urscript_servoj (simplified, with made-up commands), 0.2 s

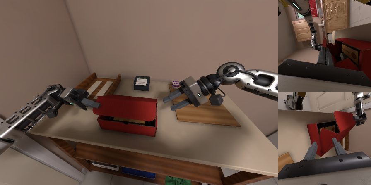R joints 88 51 -88 105 -54 58 34, 417 -64 168, -10 74 -67, -11 66 75, 51. L joints 9 55 -4 100 -38 88 -9, 349 221 175, -15 -99 -7, 36 1 -93, 2. Torso joints 416. Base. Head 10 38. Camera 125 15 442, 78 14 -61, 17 -98 0
right: servoj([1.5391, 0.8858, -1.5391, 1.8333, -0.9355, 1.0086, 0.5966])
right: rq_move(136)
left: servoj([0.1627, 0.9537, -0.0714, 1.7521, -0.6626, 1.5424, -0.1495])
left: rq_move(251)
set_torso([0.416])
set_base([0.000, 0.000, 0.0000])
set_head([0.1736, 0.6616])

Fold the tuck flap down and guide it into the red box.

right: servoj([1.6612, 0.7761, -1.5686, 1.7819, -1.0209, 1.2114, 0.3938])
right: rq_move(118)
left: servoj([0.1471, 0.8551, 0.0245, 1.7566, -0.8094, 1.5870, -0.4874])
left: rq_move(255)
set_torso([0.408])
set_base([0.000, 0.000, -0.0002])
